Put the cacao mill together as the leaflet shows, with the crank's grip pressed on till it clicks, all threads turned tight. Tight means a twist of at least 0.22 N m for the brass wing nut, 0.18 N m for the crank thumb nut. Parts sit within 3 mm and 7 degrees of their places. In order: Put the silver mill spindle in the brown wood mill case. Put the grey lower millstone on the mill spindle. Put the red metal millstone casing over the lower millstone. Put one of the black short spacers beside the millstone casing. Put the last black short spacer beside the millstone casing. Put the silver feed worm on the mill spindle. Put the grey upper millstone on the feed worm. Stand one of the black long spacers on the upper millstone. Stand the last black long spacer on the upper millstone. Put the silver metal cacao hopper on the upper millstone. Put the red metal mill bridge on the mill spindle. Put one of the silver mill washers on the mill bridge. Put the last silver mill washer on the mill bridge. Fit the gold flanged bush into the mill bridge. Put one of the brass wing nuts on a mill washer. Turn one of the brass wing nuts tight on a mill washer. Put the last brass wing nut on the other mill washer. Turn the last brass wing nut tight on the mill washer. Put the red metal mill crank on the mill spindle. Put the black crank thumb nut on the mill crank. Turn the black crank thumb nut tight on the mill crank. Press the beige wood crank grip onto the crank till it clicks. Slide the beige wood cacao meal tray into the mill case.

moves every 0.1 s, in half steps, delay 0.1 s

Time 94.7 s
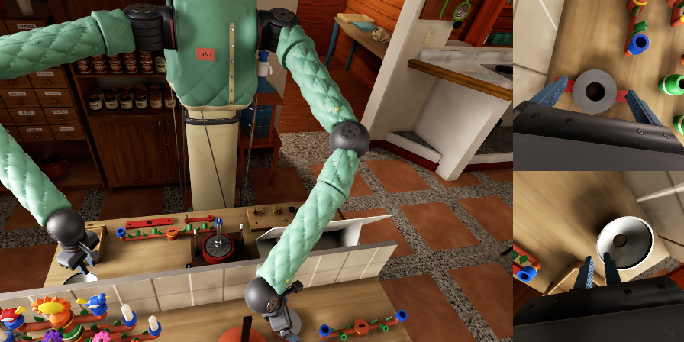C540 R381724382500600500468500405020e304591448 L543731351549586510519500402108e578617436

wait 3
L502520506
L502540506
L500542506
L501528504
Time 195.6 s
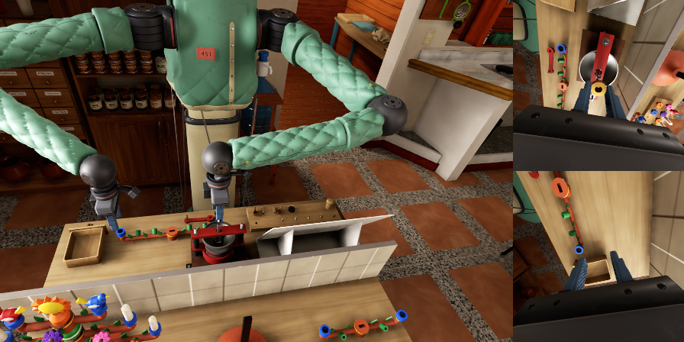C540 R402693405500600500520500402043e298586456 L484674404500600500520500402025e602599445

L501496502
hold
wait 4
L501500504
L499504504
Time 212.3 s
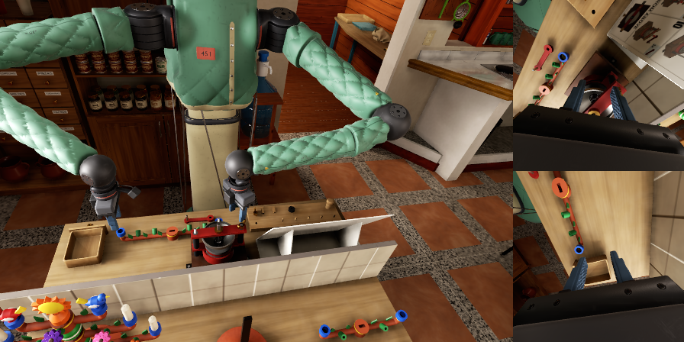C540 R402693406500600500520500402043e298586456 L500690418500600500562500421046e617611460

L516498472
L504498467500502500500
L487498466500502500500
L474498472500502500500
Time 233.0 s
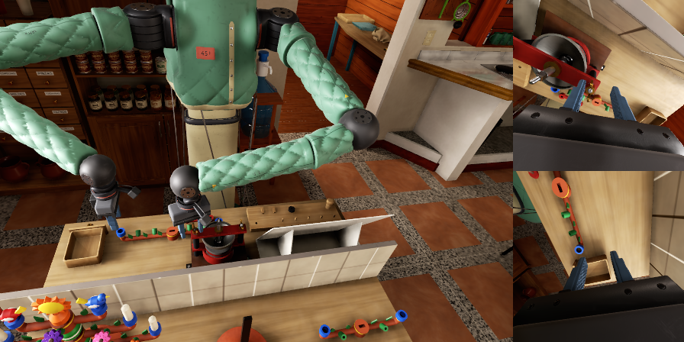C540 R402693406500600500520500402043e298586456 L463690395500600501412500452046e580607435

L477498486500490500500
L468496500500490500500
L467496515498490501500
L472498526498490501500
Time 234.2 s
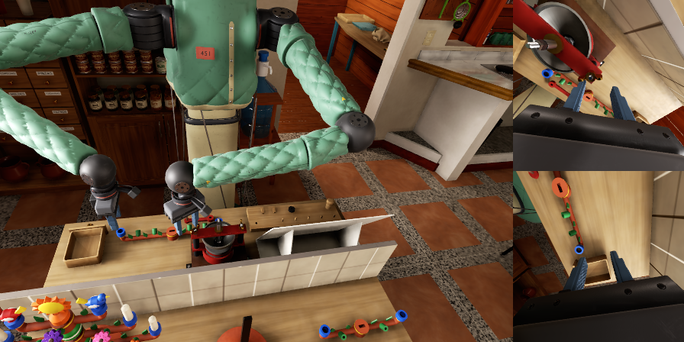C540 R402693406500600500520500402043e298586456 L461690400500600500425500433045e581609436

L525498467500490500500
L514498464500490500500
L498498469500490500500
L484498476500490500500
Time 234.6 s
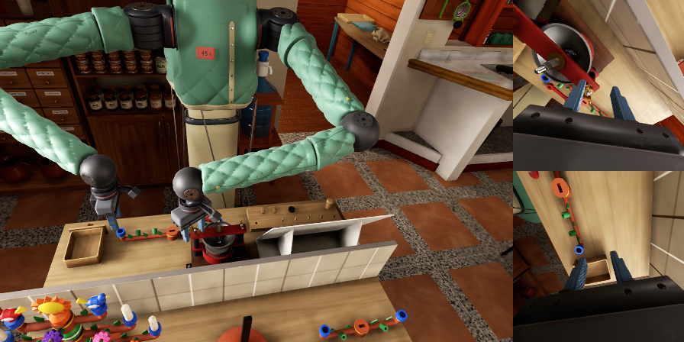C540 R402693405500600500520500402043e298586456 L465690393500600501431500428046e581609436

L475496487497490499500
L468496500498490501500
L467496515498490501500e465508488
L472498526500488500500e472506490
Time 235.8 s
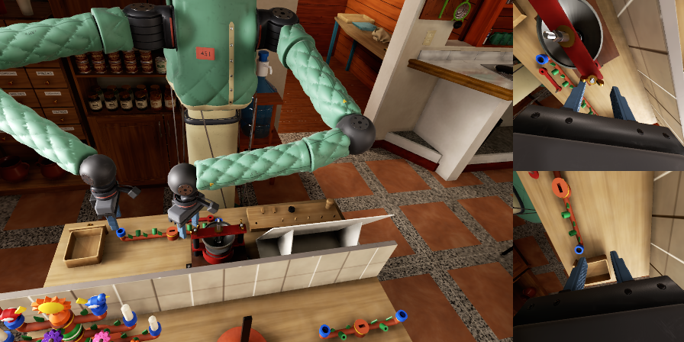C540 R402693406500600500520500402043e298586456 L463690398500600500449500414046e582611437

L526498471500490500500
L513498469499490498500
L497498472499490498500
L484496478500488500500
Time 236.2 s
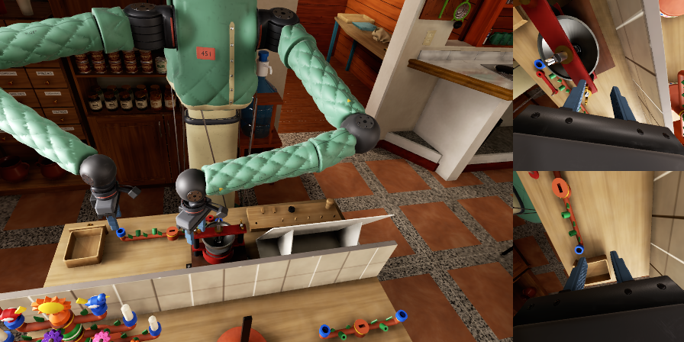C540 R402693405500600500520500402043e298586456 L467691392500600500455500411047e583612437

L470496486500488500500
L466496498498490501500e462502485
L466498513498490501500e465506488
L470496524498490501500
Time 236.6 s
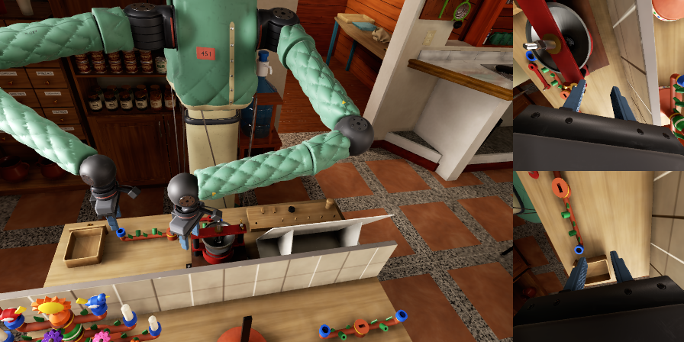C540 R402693405500600500520500402043e298586456 L462691390500600500462500407046e577612435

L479498534501490502500
L496496533501490502500
L512498530500488500500
L526498528500488500500
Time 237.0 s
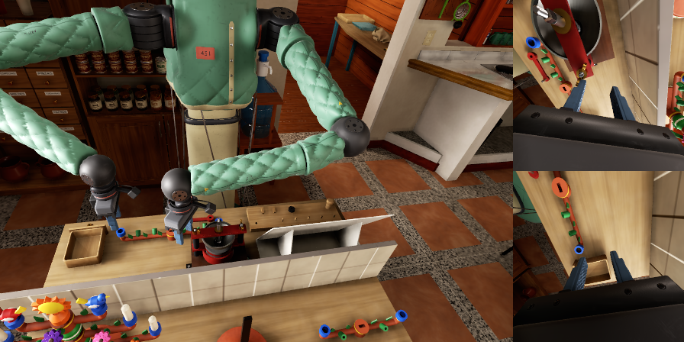C540 R402693405500600500520500402043e298586456 L458691395500600500469500405045e577614435

L537498518500488500500
L542498507500490500500
L544498492500490500500
L538498481502490499500
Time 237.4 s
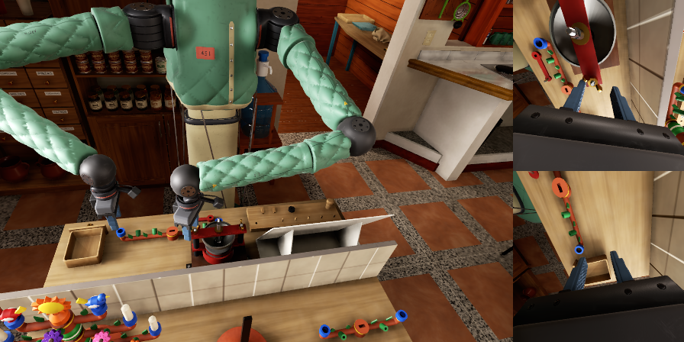C540 R402693406500600500520500402043e298586456 L465691398500600500477499403046e584614439

L526498475502490499500
L512498471500490500500
L493498473498490501500e475498487
L482498476498488501500e465500484
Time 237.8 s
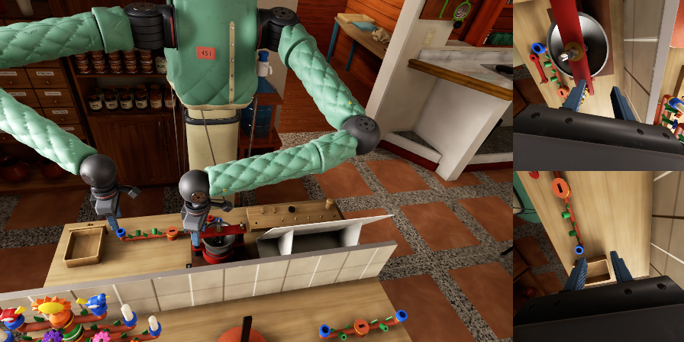C540 R402693406500600500520500402043e298586456 L469691392500600501484500401047e584614439

L470496486500488500500
L466496498500490500500
L465496509498490501500
L470496518498490501500
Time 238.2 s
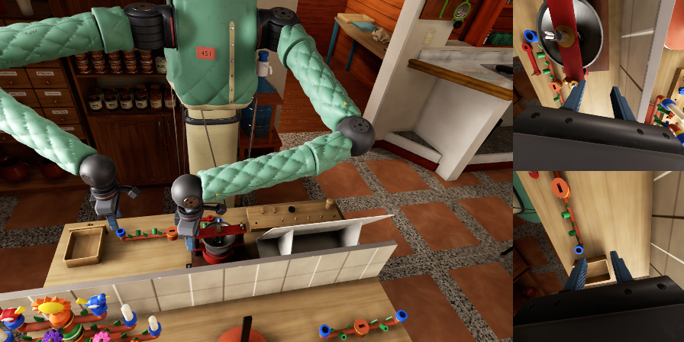C540 R402693405500600500520500402043e298586456 L463691389500600501491501400046e579614436

hold
L496496508
hold
hold
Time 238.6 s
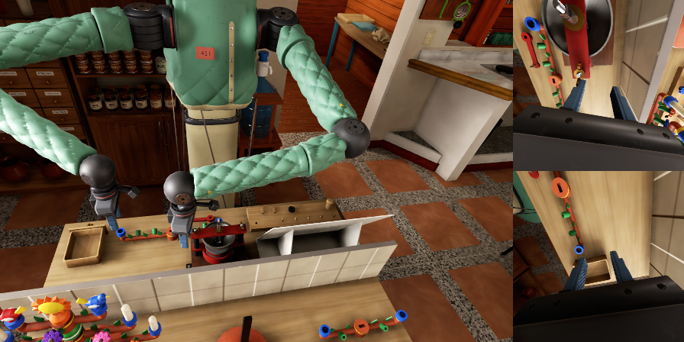C540 R402693406500600500520500402043e298586456 L460691391500600500495500400046e577615436

L500498515500496500500
L500498527500492500500
L509498535500490500500
L521498533500488500500
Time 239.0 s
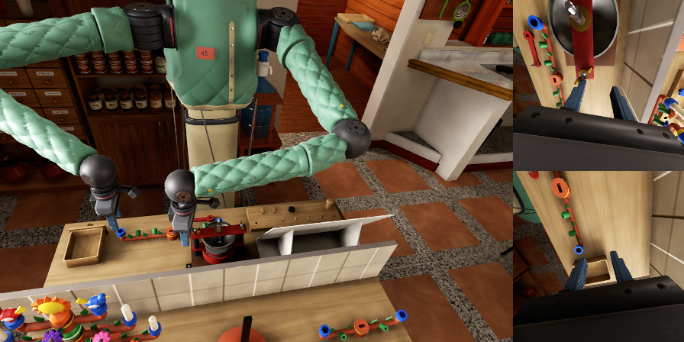C540 R402693405500600500520500402043e298586456 L461691395500600500500500400045e579616437

L535498523500488500500
L542498512500490500500
L544498499502490499500
L536498493502490499500
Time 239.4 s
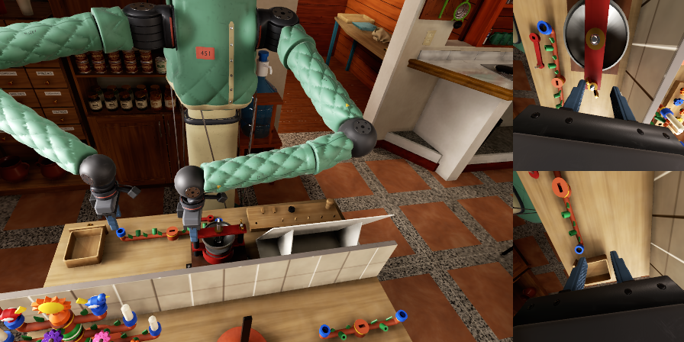C540 R402693406500600500520500402043e298586456 L468691397500600500507500400046e586617440

L502500508500494500500
L471504528500498500486
L469508529e471508488
L486510515
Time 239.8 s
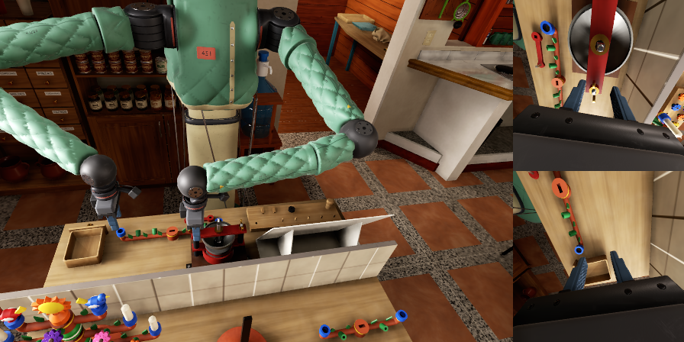C540 R402693405500600500520500402043e298586456 L465693400500600500510500401036e584618440

L501506504
hold
hold
L503498503498500501476
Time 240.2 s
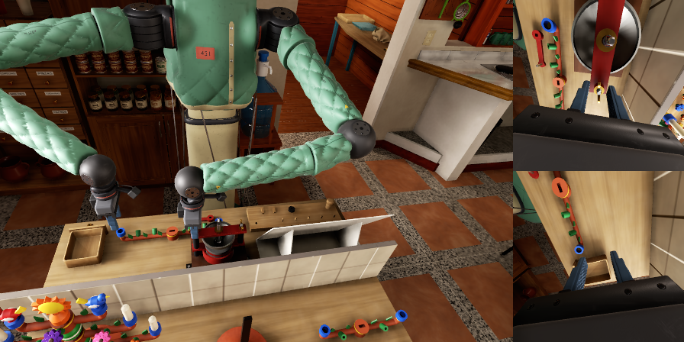C540 R402693406500600500520500402043e298586456 L465694400500600500510500401032e584618440

hold
L501498504500500500500
hold
hold
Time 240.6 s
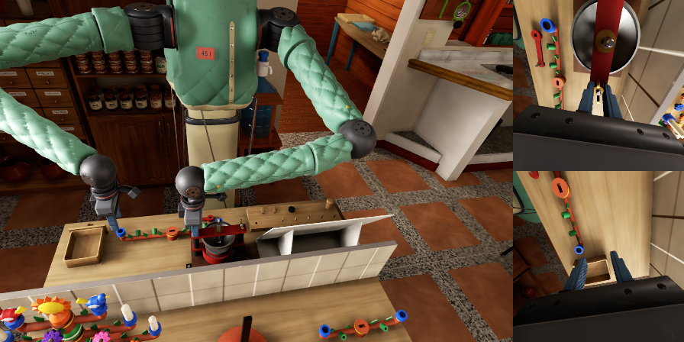C540 R402693405500600500520500402043e298586456 L465694400500600500510500401017e584618440

hold
L499498504500534500500
L499498504500568500500
L499498504500586500500
L501498504500586500500
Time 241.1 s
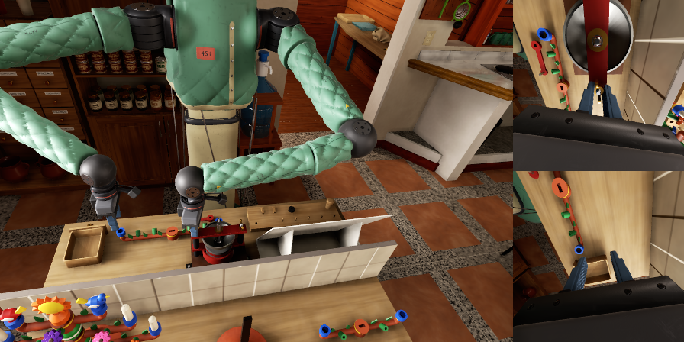C540 R402693405500600500520500402043e298586456 L465694400500600500480500402016e584615439

L501498504500584500500e488476487
L501498504500588500500
L501498504500586500500
L501498504500584500500
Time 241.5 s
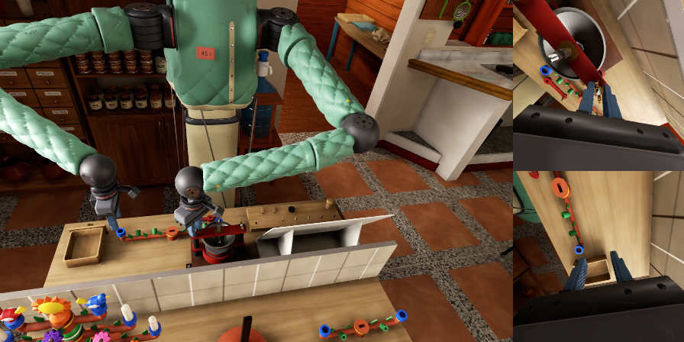C540 R402693406500600500520500402043e298586456 L465694400500600500427500431016e583609437

L501498504500584500500e486476488
L501498504500588500500
L501498504500586500500
L501498504500588500500
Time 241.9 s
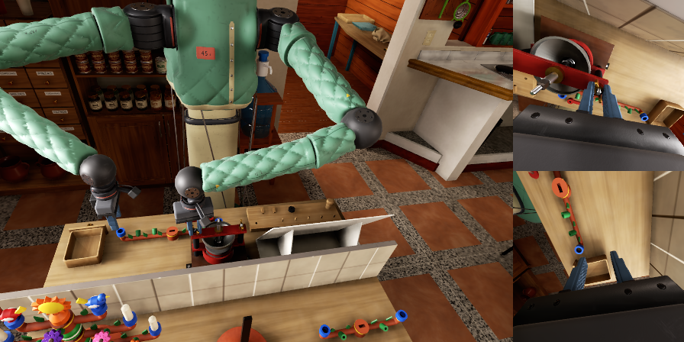C540 R402693406500600500520500402043e298586456 L465694400500600500401500484017e582604435

L503496503500586500500
L501498504498582501500e486480490
L501498504498566501500
L501498504500546500500
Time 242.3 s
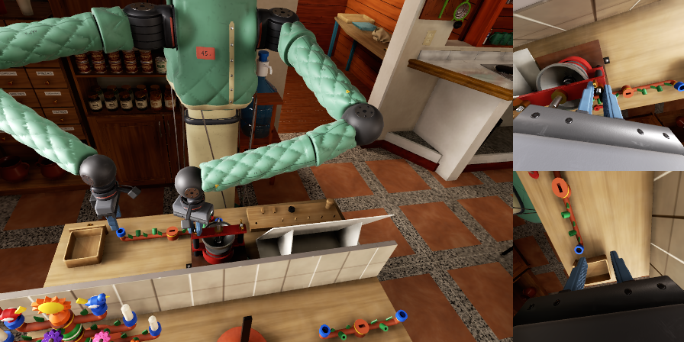C540 R402693405500600500520500402043e298586456 L465694400500600500408500540017e581600434

L501498504500536500500
L501496504500500500500
hold
hold
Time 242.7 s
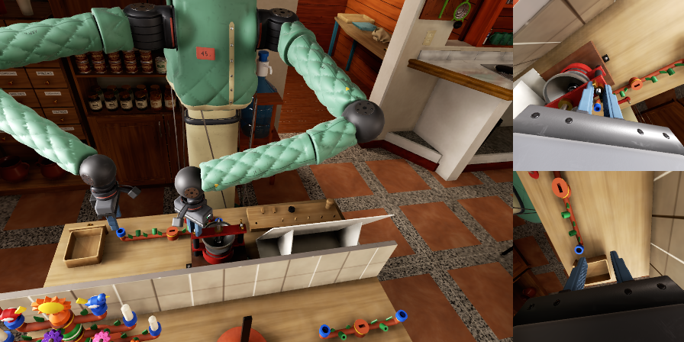C540 R402693405500600500520500402043e298586456 L465694400500600500413500549017e581600434

hold
hold
L501496504500500500519
hold
hold
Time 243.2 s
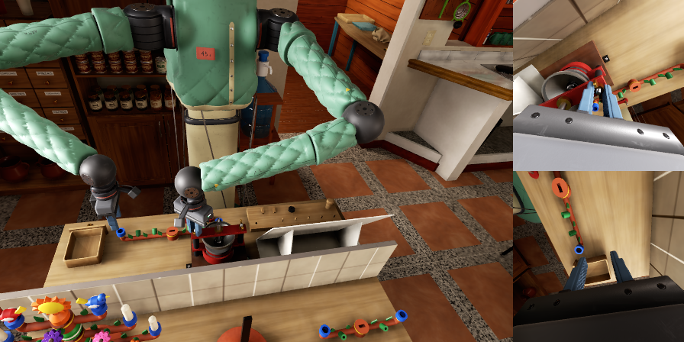C540 R402693406500600500520500402043e298586456 L465694400500600500413500549032e581600434

hold
hold
R514504512 L503484501
R534516527500500500489 L503462501
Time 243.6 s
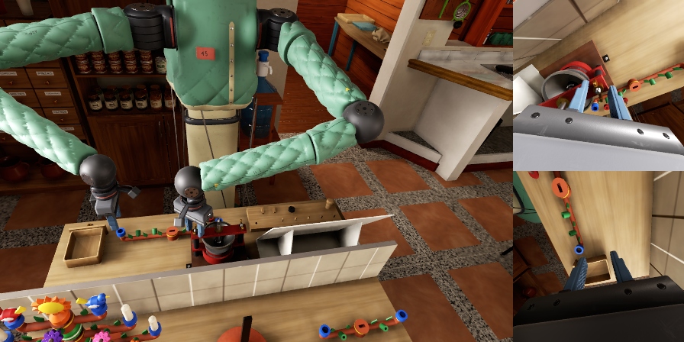C540 R403693406500600500520500402043e298587455 L465693400500600500413500549036e581599434

R554526544 L506442506500496500500
R565530553500502500500 L514430512500492500500e515466501
R580532565 L533432525500484500500e533466511
R593536575498502501500 L553440540501472502506e553472523
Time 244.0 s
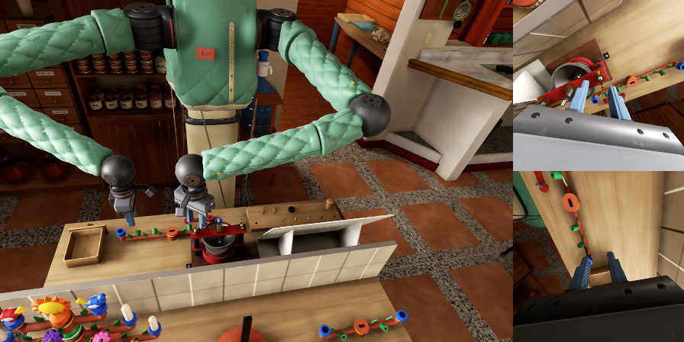C540 R415700416500600500519500402032e305592446 L468680402500600500410500543036e586592435

R604536582 L573464557501460502500
R606536584500502500500e585554425 L586488565500452500500
R607534585e594556426 L597514572500446500500
R605534584500502500500e600564432 L602536577500444500500
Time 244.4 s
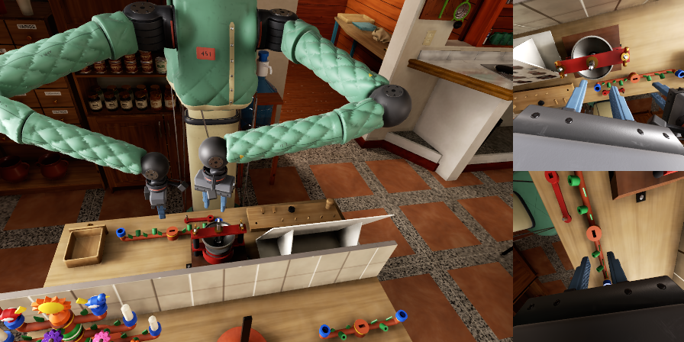C540 R437708433500600500518500402032e322602432 L485677415499600500401499512042e604591445

R603540585e604572439 L606554582502440499500
R599544580500502500500e605576448 L606564582502440499500
R582548566e593570462 L605566580502440499500
R561552552e574562476 L608570583500438500500
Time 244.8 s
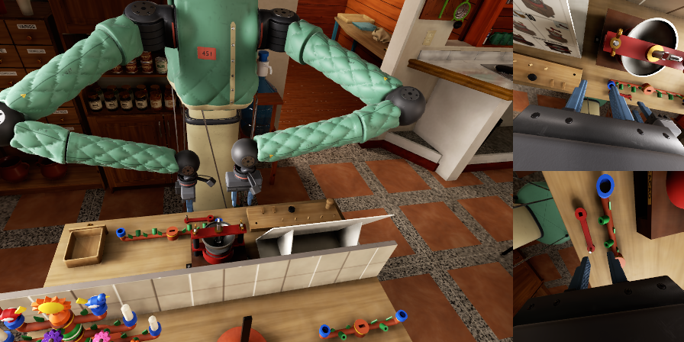C540 R457717448499600500516500401032e343618421 L507690431499600500405499470042e623599462

R540558533e553552489 L608568583500440500500
R527562525e541548497 L606568582499440498500
R518556515e530540501 L605568580501440497500
R506540506e516524503 L603568578502440499500
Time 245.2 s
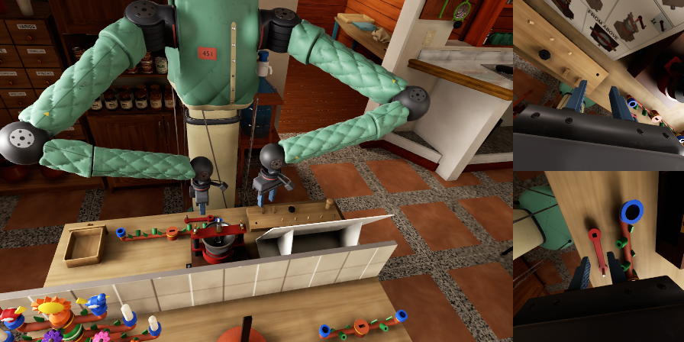C540 R464729454499600500516500401032e352628420 L529704447500600500426500432042e641607486

R500530500e507514502 L605576580500440500500
R498522501e503510503 L600582577500442500500
R498516501e503508501 L584576566500452500500
Re501500497 L561556548499464498500
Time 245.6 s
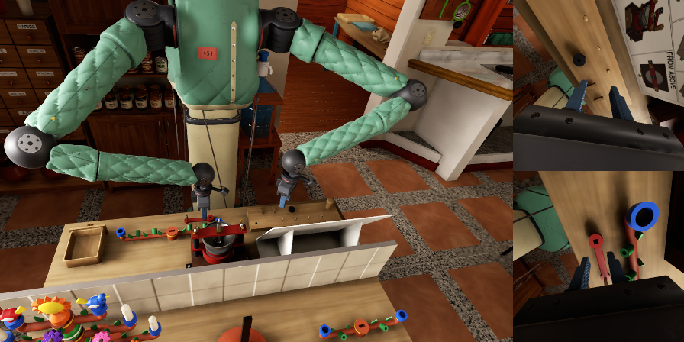C540 R464735454499600500516500401032e353631421 L550721463499600500459500409042e652611512

L542538533499476498500
L531532524500482500500
L518522515500488500500
L507508508
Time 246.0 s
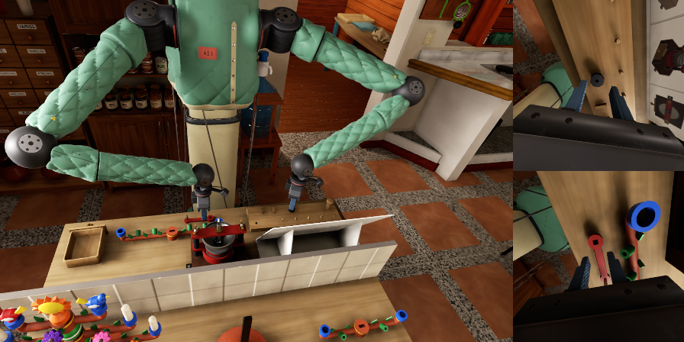C540 R464735454500600500516500401032e353631421 L557728468499600500472500404042e654612520

hold
hold
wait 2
R496498501 L496498501
R494498502 L494498500
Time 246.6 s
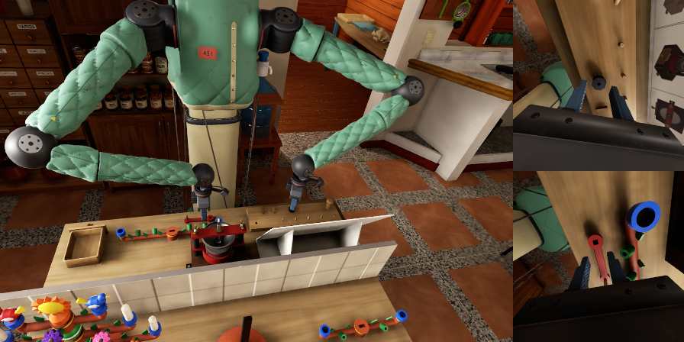C540 R464735454500600500516500401032e353631421 L557728468499600500473500404042e654613521

L494498500
hold
hold
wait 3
R496518501499502498500
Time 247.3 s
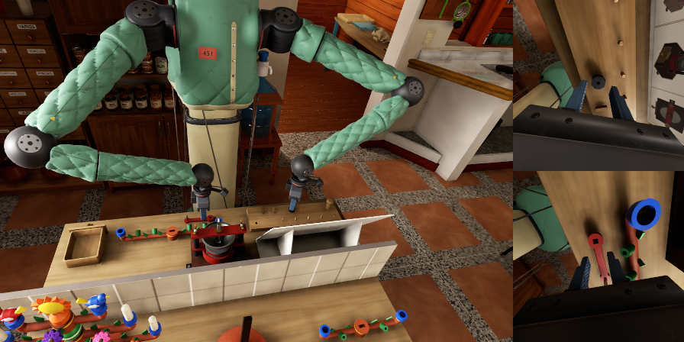C540 R463735454500600500516500401032e353631421 L557728468499600500473500404042e654613520

R496536501
R496538501
R498526501
R498512501
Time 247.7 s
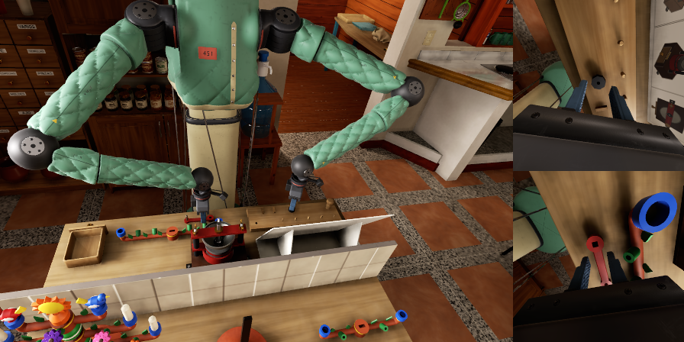C540 R463741454500600500515500401032e353635423 L557728468500600500473500404042e654613520

hold
hold
R499498503500500500476
hold
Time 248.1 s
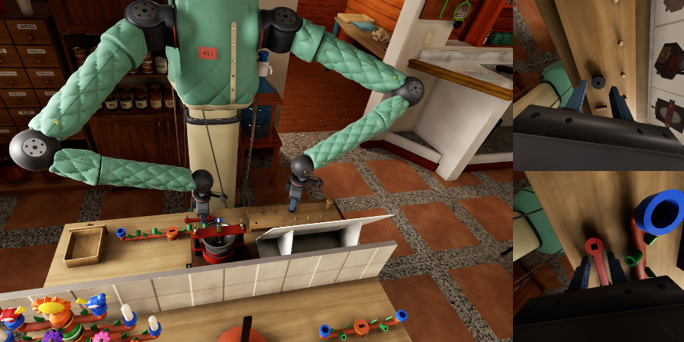C540 R463743454500600500516500401032e353635423 L557728468499600500473500404042e654613520

hold
hold
hold
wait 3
R498474501
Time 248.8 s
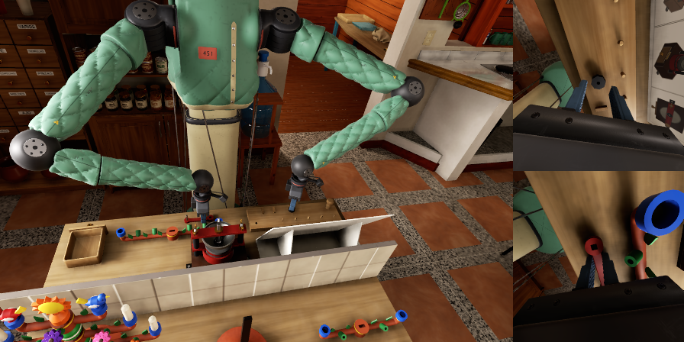C540 R463743454500600500516500401016e353635423 L557728468499600500473500404042e654613520

R498448501e496470487
R498426501e493458483
R498412501e491454484
R499396492e488444483
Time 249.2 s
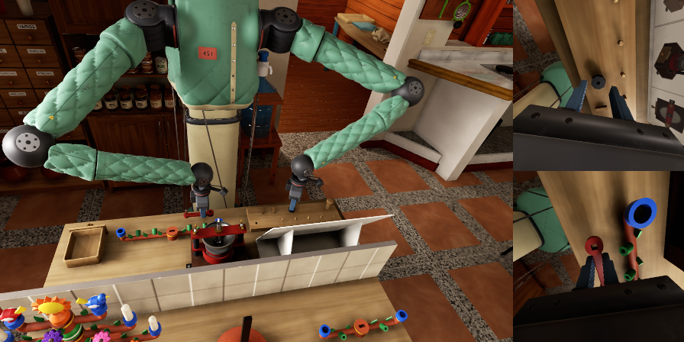C540 R463730454500600500515500401016e351628421 L557728468499600500473500404042e654613520

R503382478e487432479
R508378451e490422476
R512380427500498500500e492414475
R518390406
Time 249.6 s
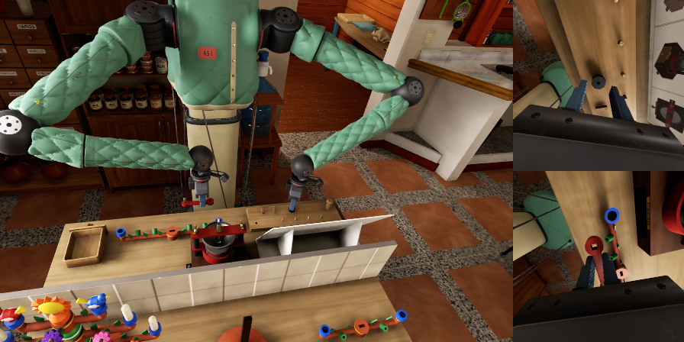C540 R465706444500600500516500401016e348613416 L557728468500600500473500404042e654613520

R520398393500498500500
R521404382501498502500
R522404379500496500500e513430481
R520414393e513438483
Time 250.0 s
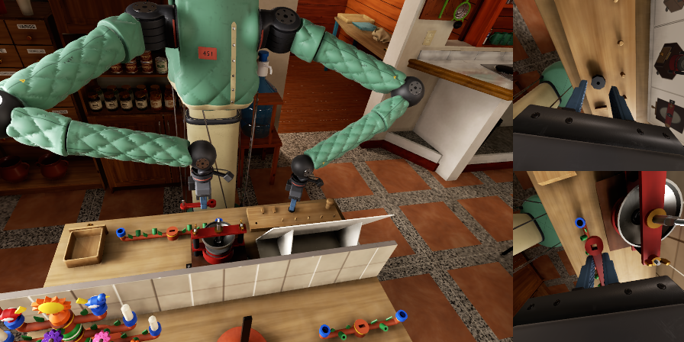C540 R470686421500600500518500402016e348598413 L557728468500600500473500404042e654613520

R516430413
R510458438498498501500
R506476454
R504490472
